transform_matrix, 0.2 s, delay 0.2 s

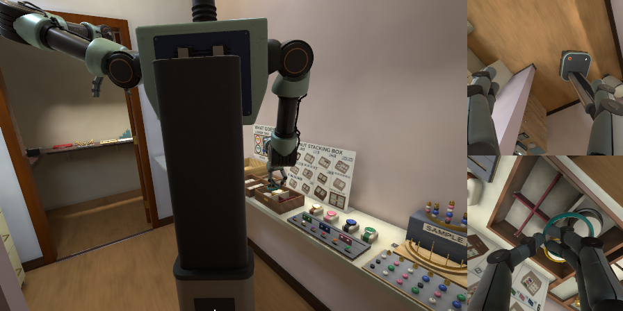R 476 -268 104, -6 -18 -98, 29 94 -19, 2, tips 0 -9 145, 12 10 146, -12 9 146. L 385 489 612, 0 0 -100, 0 -100 0, 126, tips 0 75 145, 12 -74 147, -12 -74 147. Base. Camera -601 -89 569, 96 5 -26, 4 -100 -5
right matrix: -0.955 0.290 -0.056 0.476 0.296 0.938 -0.179 -0.268 0.001 -0.188 -0.982 0.104; gripper: 0.002; thumb: 0.000 -0.009 0.145; index: 0.012 0.010 0.146; middle: -0.012 0.009 0.146
left matrix: 1.000 0.000 -0.002 0.385 0.000 -1.000 -0.001 0.489 -0.002 0.001 -1.000 0.612; gripper: 0.126; thumb: 0.000 0.075 0.145; index: 0.012 -0.074 0.147; middle: -0.012 -0.074 0.147
base: 0.000 0.000 0.000

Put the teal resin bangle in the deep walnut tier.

right matrix: -0.973 0.228 -0.038 0.500 0.231 0.953 -0.197 -0.234 -0.009 -0.201 -0.980 0.097; gripper: 0.000; thumb: 0.000 0.002 0.140; index: 0.012 0.001 0.142; middle: -0.012 -0.001 0.142
left matrix: 1.000 0.000 0.000 0.385 0.000 -1.000 0.000 0.489 0.000 0.000 -1.000 0.612
